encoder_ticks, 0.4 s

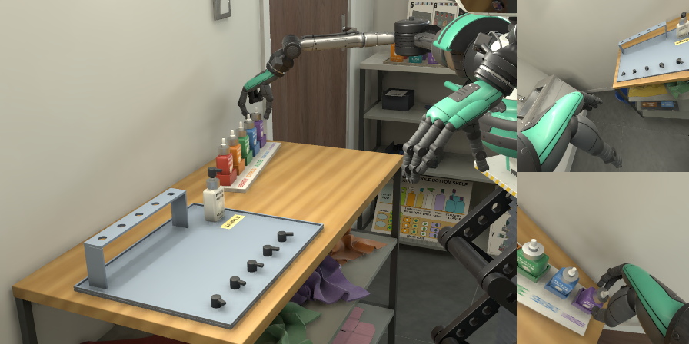R joints 79 88 -75 80 78 -52 19, 506 -620 105, -2 0 -100, 91 -40 -1, 38, tips 15 20 124, 24 73 125, 6 73 126, -10 40 61, -22 40 55. L joints 2 70 47 133 80 -101 28, 370 364 274, 0 0 -100, -100 0 0, 96, tips 15 12 123, 21 -106 124, 4 -106 125, -13 -107 122, -28 -104 102. Torso joints 228. Base. Camera 797 1287 636, -14 -93 -34, -99 16 -3
2952,3054,1199,2956,2938,1456,2268,38,15,20,124,24,73,125,6,73,126,-10,40,61,-22,40,55,2068,2841,2584,3562,2963,897,2362,96,15,12,123,21,-106,124,4,-106,125,-13,-107,122,-28,-104,102,228,0,0,2048

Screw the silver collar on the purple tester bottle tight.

2943,2968,1250,2704,3333,1347,1514,38,15,21,124,24,73,125,6,73,126,-10,40,64,-21,39,57,2067,2841,2583,3562,2963,897,2362,96,15,12,123,21,-106,124,4,-106,125,-13,-107,122,-28,-104,102,228,0,0,2048
